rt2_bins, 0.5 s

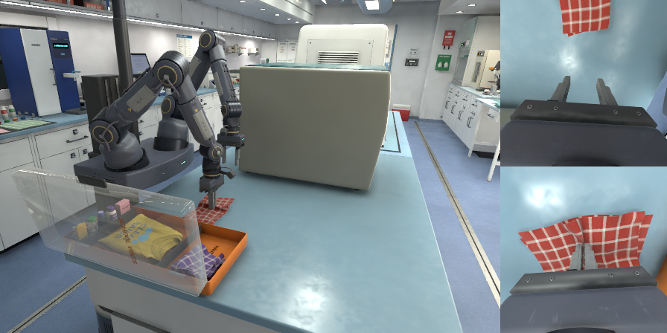R 397 -75 21, 0 0 -100, -1 -100 0, 4. L 376 130 131, 0 -7 -100, -100 0 0, 50. Base. Camera 932 -1031 579, -35 87 -34, 93 38 2

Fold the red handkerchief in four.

0 128 128 169 128 128 128 255 128 128 128 128 128 128 138 128 128 128
